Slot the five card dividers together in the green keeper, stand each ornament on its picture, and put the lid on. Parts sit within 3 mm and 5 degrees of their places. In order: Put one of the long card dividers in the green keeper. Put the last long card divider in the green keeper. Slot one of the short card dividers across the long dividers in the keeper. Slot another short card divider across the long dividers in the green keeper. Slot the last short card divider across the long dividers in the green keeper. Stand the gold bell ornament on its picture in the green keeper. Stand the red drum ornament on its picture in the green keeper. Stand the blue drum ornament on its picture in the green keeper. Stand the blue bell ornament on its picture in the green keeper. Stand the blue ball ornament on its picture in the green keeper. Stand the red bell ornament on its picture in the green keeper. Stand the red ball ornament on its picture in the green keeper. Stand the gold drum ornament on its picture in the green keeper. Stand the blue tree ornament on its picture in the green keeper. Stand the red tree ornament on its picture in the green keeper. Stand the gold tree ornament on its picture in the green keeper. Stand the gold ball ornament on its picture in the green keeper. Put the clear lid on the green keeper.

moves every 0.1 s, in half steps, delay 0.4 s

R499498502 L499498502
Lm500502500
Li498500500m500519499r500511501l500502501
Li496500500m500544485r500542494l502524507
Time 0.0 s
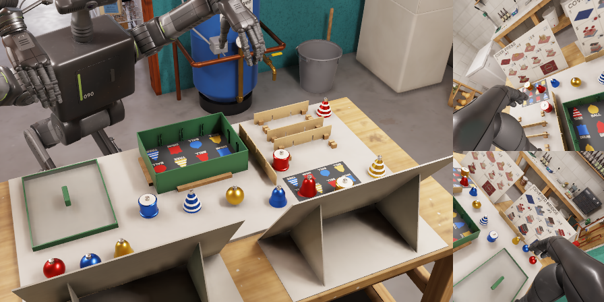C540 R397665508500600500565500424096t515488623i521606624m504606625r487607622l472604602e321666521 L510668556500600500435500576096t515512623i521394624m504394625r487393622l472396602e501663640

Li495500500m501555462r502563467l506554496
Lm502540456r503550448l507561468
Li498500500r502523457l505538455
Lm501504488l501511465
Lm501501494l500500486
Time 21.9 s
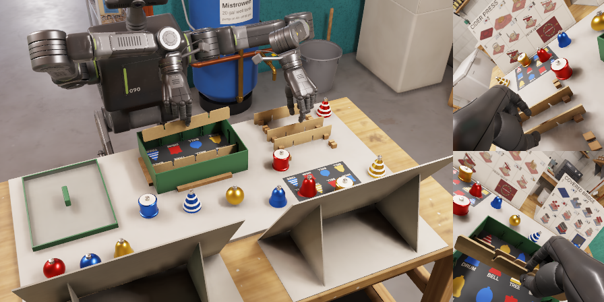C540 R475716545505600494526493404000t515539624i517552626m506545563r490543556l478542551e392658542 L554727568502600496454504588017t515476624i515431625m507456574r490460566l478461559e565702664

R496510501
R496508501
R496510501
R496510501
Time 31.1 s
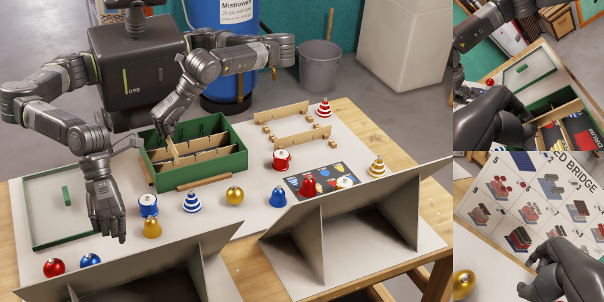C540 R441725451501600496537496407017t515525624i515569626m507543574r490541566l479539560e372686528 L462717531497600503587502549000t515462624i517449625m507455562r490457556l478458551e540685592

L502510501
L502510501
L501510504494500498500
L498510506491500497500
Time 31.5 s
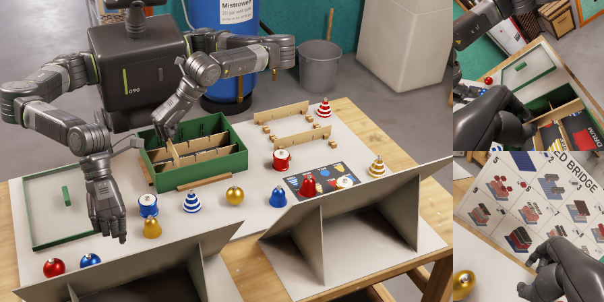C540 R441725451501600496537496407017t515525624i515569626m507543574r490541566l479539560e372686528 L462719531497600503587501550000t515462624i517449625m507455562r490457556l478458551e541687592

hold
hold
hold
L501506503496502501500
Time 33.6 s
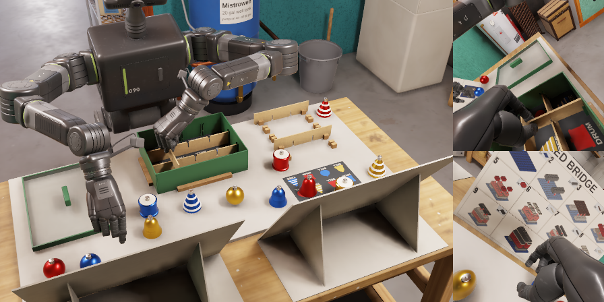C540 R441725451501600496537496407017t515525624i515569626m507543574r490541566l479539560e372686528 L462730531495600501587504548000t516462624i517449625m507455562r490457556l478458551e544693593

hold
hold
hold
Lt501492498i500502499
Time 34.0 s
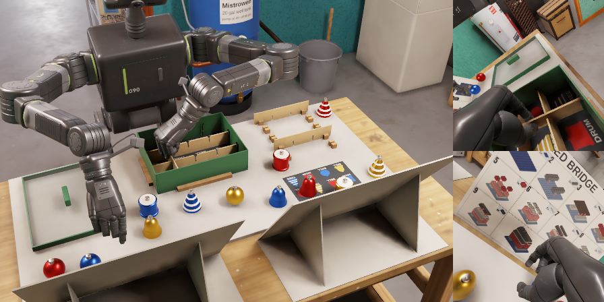C540 R441725451501600496537496407017t515525624i515569626m507543574r490541566l479539560e372686528 L462735531495600501587504548000t516462624i517449625m507455562r490457556l478458551e544695593

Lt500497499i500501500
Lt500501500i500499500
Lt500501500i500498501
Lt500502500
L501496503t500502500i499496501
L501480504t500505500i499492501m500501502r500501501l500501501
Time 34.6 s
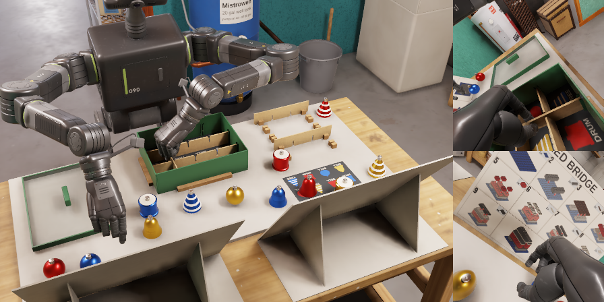C540 R441725451501600496537496407017t515525624i515569626m507543574r490541566l479539560e372686528 L462735531495600501587504548000t516463625i517449625m507455562r490457556l478458551e544695592

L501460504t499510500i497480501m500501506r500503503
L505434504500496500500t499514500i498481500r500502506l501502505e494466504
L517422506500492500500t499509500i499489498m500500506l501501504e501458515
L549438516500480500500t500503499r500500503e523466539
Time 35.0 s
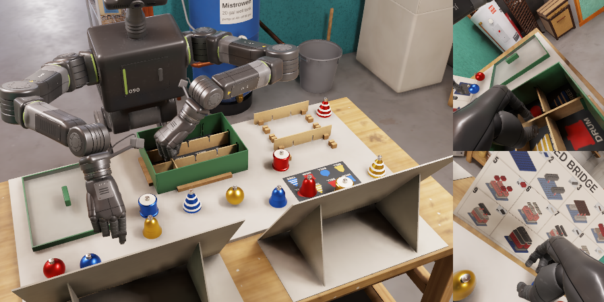C540 R441725451501600496537496407017t515525624i515569626m507543574r490541566l479539560e372686528 L462736531495600501587504548000t516465625i517448626m507455562r490457556l478458551e544696592

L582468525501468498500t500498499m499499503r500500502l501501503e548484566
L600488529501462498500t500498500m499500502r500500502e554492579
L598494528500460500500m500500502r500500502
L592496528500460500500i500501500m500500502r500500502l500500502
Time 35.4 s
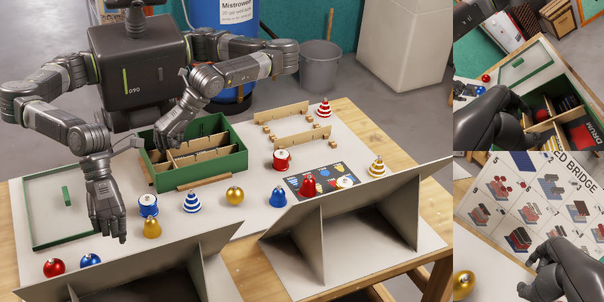C540 R441725451501600496537496407017t515525624i515569626m507543574r490541566l479539560e372685528 L464725531495600501586504550020t515478625i515430626m507456569r490460561l479460555e544690594

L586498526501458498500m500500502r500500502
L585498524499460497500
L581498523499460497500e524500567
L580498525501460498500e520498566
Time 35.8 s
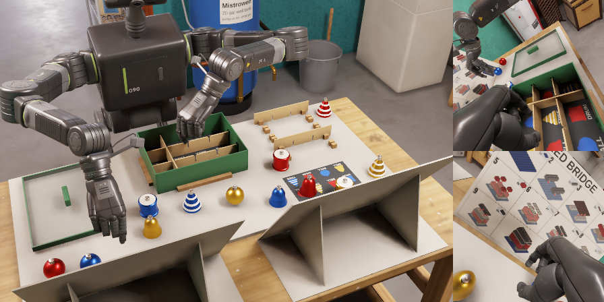C540 R442724451501600496537496407017t515525624i515569626m507543574r490541566l479539560e372685528 L481721536495600500572504569019t515476624i515430625m506456572r490460564l479461558e553687608

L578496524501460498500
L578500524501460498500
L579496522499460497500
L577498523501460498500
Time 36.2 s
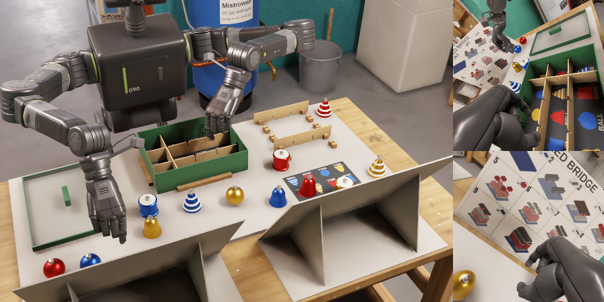C540 R442725451501600496537496407017t515525624i515569626m507543574r490541566l479539560e372685528 L498721540496600498550504586018t515476624i515430625m506456574r490460566l479461559e560688623

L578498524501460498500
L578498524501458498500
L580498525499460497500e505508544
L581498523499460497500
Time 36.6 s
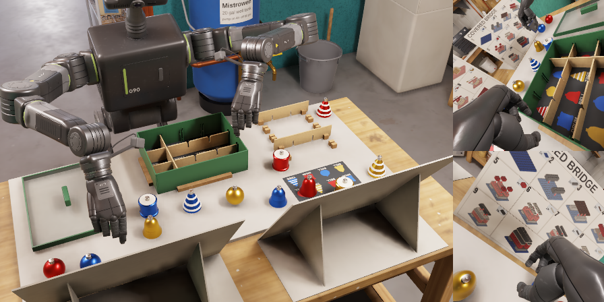C540 R442725451501600496537496407017t515525624i515569626m507543574r490541566l479539560e372686528 L514721545498600497525504597018t515476624i515431625m506456574r490460566l479461559e563689634

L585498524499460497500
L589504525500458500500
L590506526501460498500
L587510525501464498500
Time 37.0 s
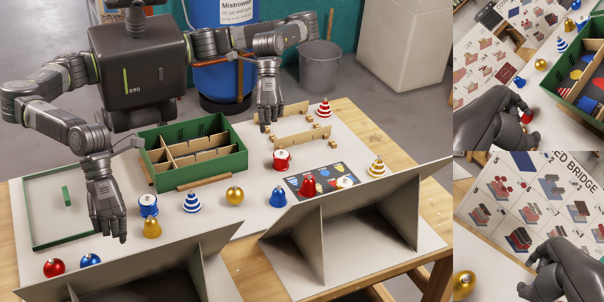C540 R442725451501600496537496407017t515525624i515569626m507543574r490541566l479539560e372685528 L532721550499600496494504600018t515476624i515431625m506456574r490460566l479461559e565692646

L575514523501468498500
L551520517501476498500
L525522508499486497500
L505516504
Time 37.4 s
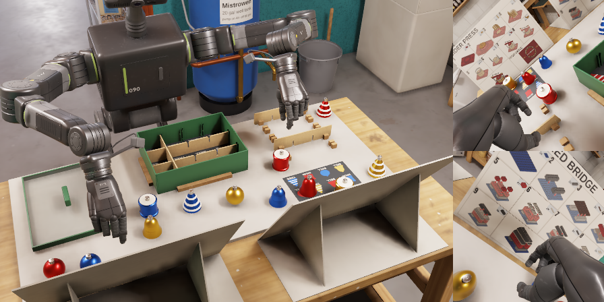C540 R442725451501600496537496407017t515525624i515569626m507543574r490541566l479539560e372685528 L547722554500600496469504595018t515476624i515431625m506456574r490460566l479461559e565695651

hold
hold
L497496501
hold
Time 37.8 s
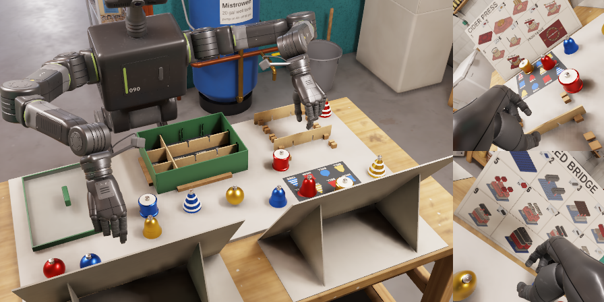C540 R442725451501600496537496407017t515525624i515569626m507543574r490541566l479539560e372685528 L559727557502600496453504588018t515476624i515431625m506456574r490460566l479461559e565698656

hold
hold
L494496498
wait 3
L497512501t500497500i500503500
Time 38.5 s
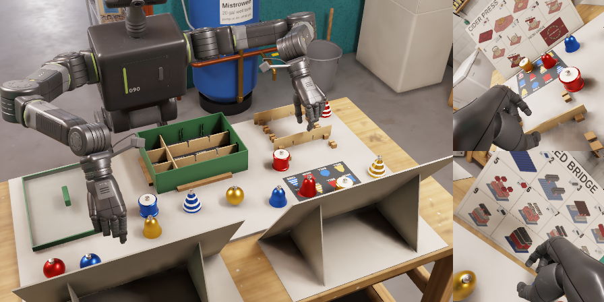C540 R442725451501600496537496407017t515525624i515569626m507543574r490541566l479539560e372685528 L559727557502600496453505588018t515476624i515431625m506456574r490460566l479461559e565698656

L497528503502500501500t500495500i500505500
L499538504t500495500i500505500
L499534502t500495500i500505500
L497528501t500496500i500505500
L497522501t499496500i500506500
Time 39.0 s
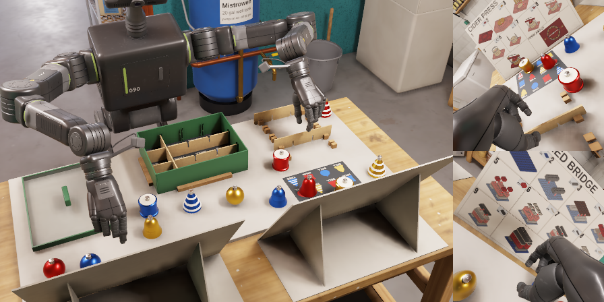C540 R442725451501600496537496407017t515525624i515569626m507543574r490541566l479539560e372685528 L559727556502600496453505588017t515476624i515431626m506456574r490460566l479461559e565698655

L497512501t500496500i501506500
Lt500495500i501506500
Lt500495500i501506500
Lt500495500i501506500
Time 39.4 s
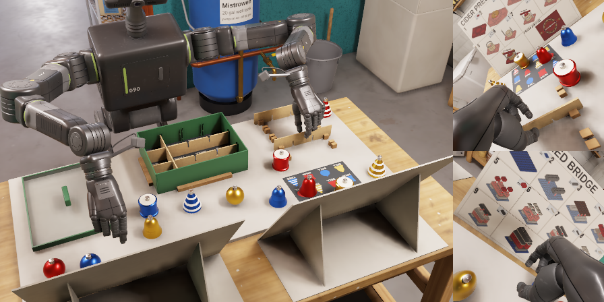C540 R442725451501600496537496407017t515525624i515569626m507543574r490541566l479539560e372685528 L559735557502600497453504588008t515469624i515437626m506456574r490460566l479461559e566700656

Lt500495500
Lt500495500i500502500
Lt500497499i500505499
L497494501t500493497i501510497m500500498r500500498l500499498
